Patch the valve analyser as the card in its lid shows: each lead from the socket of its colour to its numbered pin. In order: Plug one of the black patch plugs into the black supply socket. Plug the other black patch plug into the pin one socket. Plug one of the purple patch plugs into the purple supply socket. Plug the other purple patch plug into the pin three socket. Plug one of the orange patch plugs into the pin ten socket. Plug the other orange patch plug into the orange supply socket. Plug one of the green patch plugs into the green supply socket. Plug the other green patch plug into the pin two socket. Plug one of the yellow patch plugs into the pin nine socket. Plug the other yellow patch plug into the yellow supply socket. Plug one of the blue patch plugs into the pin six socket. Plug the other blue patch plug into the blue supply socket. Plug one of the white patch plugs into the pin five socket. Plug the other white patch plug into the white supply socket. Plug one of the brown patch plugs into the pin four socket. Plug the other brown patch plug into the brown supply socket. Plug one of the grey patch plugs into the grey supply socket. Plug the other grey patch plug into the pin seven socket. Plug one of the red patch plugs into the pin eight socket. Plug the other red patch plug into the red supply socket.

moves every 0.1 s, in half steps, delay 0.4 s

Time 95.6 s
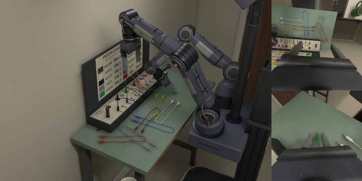C532 R561767681569571514521500402032e571666665 L493672577506600497448501415100e546637530

R504526499500486500500
R502534498500486500500
R502534498500490500500
R502526498
R502514500
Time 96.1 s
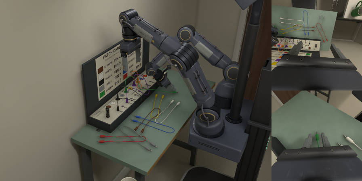C532 R561769681568571517525500403032e571666665 L493672577506600497448501415100e546637530

R502506500500500500476
hold
hold
hold
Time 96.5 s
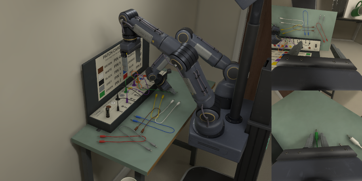C532 R561775680567571521531500405024e568670664 L493672577506600497448501415100e546637530

R502496500
R502484500499502504500
R500466498498504510500
R488438490495510519500
R472420477493516529500
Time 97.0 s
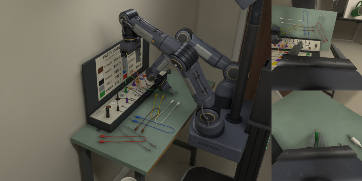C532 R561776680567571521531500405011e568671664 L493672577506600497448501415100e546637530

R446420460492520535500
R428436445491522537500
R414442436493522539500
R412446436495522540500
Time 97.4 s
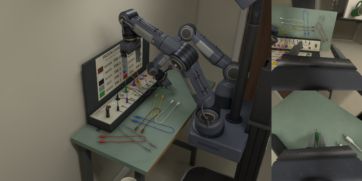C532 R559767679561577517526500403011e572664665 L493672577506600497448501415100e546637530

R410448434497522540500
R407452431499522542500
R408460431499522540500
R405462430501522541500
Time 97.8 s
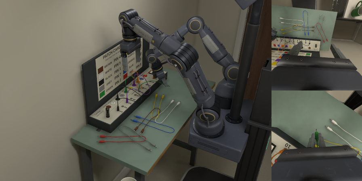C532 R544754668540591505511500401011e582652663 L493672577506600497448501415100e546637530

R405464430503522541500
R405464430505522541500
R405464430507522542500
R404462432507522540500
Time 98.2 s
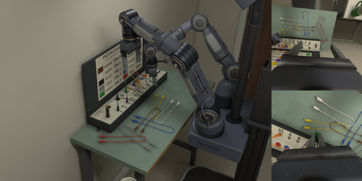C532 R525744654513599500495500400011e585647658 L493672577506600497448501415100e546637530

R406462435509520540500
R408464435511520541500
R408472435515522543500
R415488440517526544500
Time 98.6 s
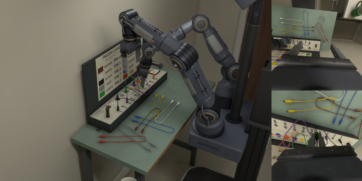C532 R505737640485599504479501402011e584645649 L493672577506600497448501415100e546637530

R439532457519526542500
R467574478519524540500
R490594496518518534500
R502582502514512525500
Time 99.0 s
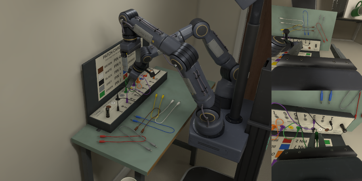C532 R485731626459590516464501407011e581646633 L493672577506600497448501415100e546637530

R505562505508508514500
R505546505
R503522505
R504508503
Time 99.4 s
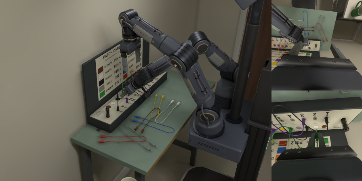C532 R478745621442574534450501413011e577655607 L493672577506600497448501415100e546637530

hold
hold
hold
hold
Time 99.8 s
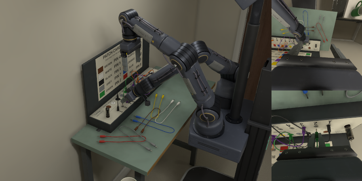C532 R478753622440571537448500415011e576663596 L493672577506600497448501415100e546637530

R504498501
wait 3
R502502502497500495500
R502504502493500491500
R499508504490500486500
R499512504490498486500
R500514502493500491500
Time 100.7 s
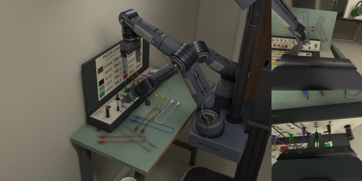C532 R479753622440571537448501414011e576663596 L493672577506600497448501415100e546637530

R502514500
hold
hold
hold
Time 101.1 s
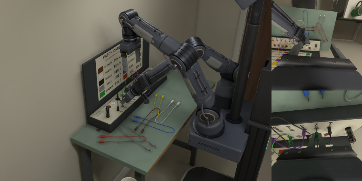C532 R478755622447578532449500414011e572662605 L493672577506600497448501415100e546637530

R504510501
R504518501
R504524501
R504526501
R504530501
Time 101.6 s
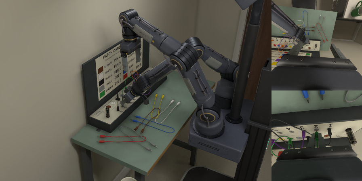C532 R478757622447579532448500414011e571662606 L493672577506600497448501415100e546637530

R504534501
R504528501
R506526501
R504514501
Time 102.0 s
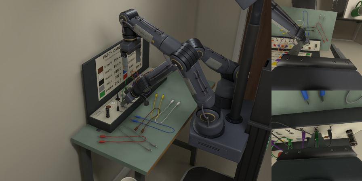C532 R478758622446578532448500414011e571664605 L493672577506600497448501415100e546637530

R504500501
R504498503
hold
R504498501
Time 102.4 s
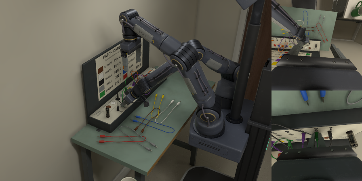C532 R478759622446577533448500414011e570665604 L493672577506600497448501415100e546637530

hold
R504498501498500500513
hold
hold
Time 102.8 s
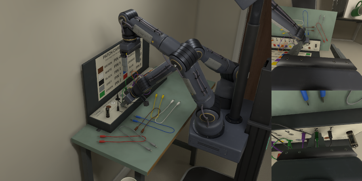C532 R478759622447579532448500414011e570664605 L493672577506600497448501415100e546637530

hold
R504496501
R509486495500498498500
R518470489
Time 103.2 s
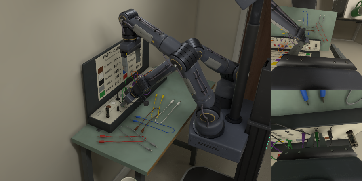C532 R478759622447579531448499414023e570664606 L493672577506600497448501415100e546637530

R532448481498496498500
R543434477499494496508
R543420477495488491500
R536418480493480484500
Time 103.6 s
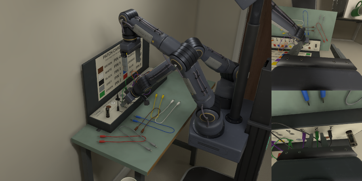C532 R479758622448579531449500414024e571663606 L493672577506600497448501415100e546637530

R529416487488468474500
R525420494488458465500
R531440509488452461500
R543472524491452460500
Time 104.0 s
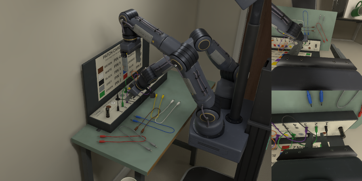C532 R486744617449582526455500411024e579652609 L493672577506600497448501415100e546637530

R556506540493452458500
R564528550497452459500
R569540559501452460500
R571540559505452458500
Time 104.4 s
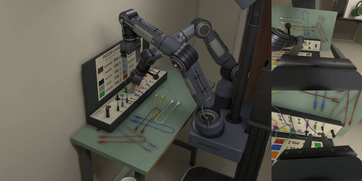C532 R492731617466594507483501402032e582645631 L493672577506600497448501415100e546637530

R569540561509452459500
R568540563513452462500
R568538565516452464500
R566536564518452465500
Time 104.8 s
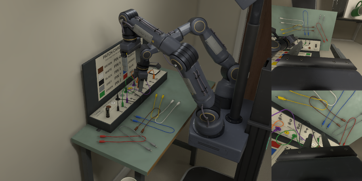C532 R505736627493600499516500401032e580648646 L493672577506600497448501415100e546637530

R564534566522452465500
R563534568526452468500
R561534568528454470500
R561534570529452473500
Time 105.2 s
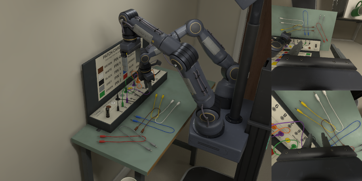C532 R518744640518598511549500413032e577652650 L493672577506600497448501415100e546637530

R559534569533452475500
R556532565534454480500
R545542555534456482500
R532550540529462487500
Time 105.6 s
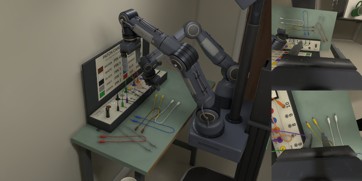C532 R531752654532588536575500434032e574654649 L493672577506600497448501415100e546637530

R517550519522472492500
R507540507515482497500
R502522500
R502508500502498500500
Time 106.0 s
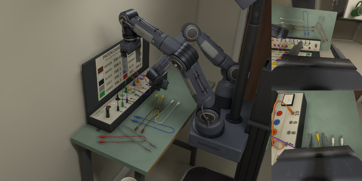C532 R540760666527572564592500461032e572656645 L493672577506600497448501415100e546637530

R502500500500500500500
hold
R502500500500500500492
R502506500
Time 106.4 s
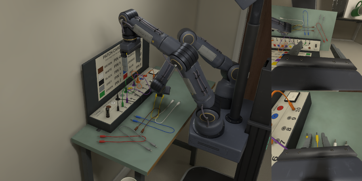C532 R542767668522565573596500472032e567661639 L493672577506600497448501415100e546637530

R502516500
R502528500
R502536500
R502532500
R502524500
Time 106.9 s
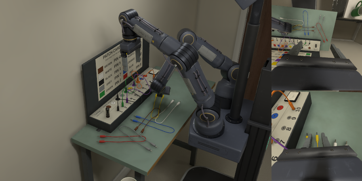C532 R542767668522564573596500472032e566662638 L493672577506600497448501415100e546637530

R502512500500500500500
R502506500500500500476
hold
hold
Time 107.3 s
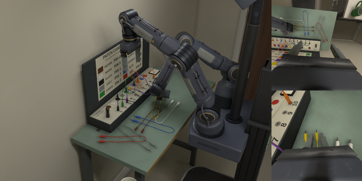C532 R541774668522564573596500472024e563667638 L493672577506600497448501415100e546637530

hold
hold
hold
R504498501
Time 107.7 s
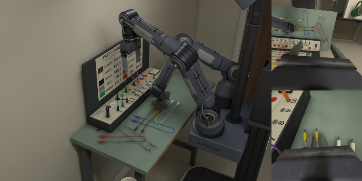C532 R541776668522564574596500472024e562668637 L493672577506600497448501415100e546637530

R504486501498502500500
R502466500494506501500
R501438496487512506500
R500416488480518509500
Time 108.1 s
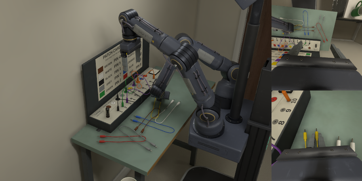C532 R541776668522564574596500472010e562668637 L493672577506600497448501415100e546637530

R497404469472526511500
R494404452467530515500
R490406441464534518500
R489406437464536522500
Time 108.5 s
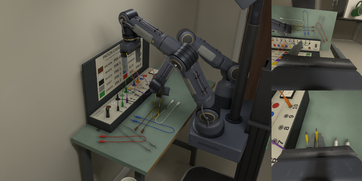C532 R541767667524569568594500466010e566663640 L493672577506600497448501415100e546637530

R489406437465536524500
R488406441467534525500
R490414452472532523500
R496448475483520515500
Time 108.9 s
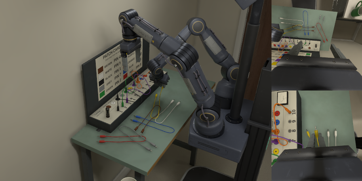C532 R539748657527585544585500447011e580649648 L493672577506600497448501415100e546637530

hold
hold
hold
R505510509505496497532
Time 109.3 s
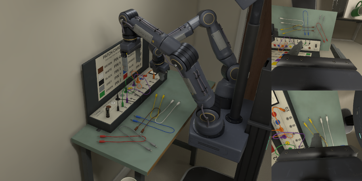C532 R537729646519596519570500429000e593640653 L493672577506600497448501415100e546637530

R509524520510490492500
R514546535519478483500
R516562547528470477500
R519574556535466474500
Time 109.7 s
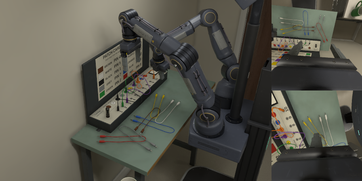C532 R537729646518597518569500428000e595639654 L493672577506600497448501415100e546637530

R518578560537464474500
R518578560539462476500
R514578557540464481500
R511572543533472487500
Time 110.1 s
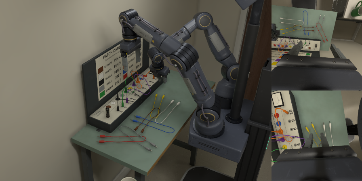C532 R539739654526590536580500440032e588643652 L493672577506600497448501415100e546637530

R507570528524480492500
R504556513513488496500
R503544505507494497500
R502522500
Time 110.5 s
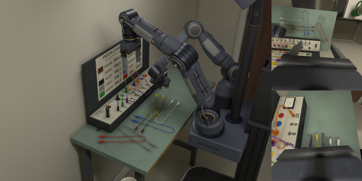C532 R542756666527571565593500462032e575652645 L493672577506600497448501415100e546637530

hold
R502498500500500502500
hold
hold
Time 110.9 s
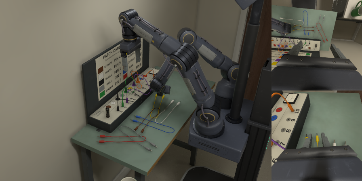C532 R542767668524564573595499469032e567661639 L493672577506600497448501415100e546637530

R502508500500500500490
R502516500
R504528501
R504534501
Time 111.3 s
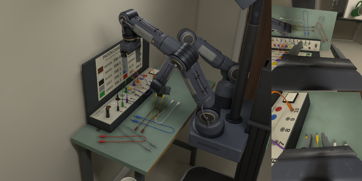C532 R542767668524564573595500469032e567662639 L493672577506600497448501415100e546637530

R504532501
R502524500
R502514500
R502506500500500500478
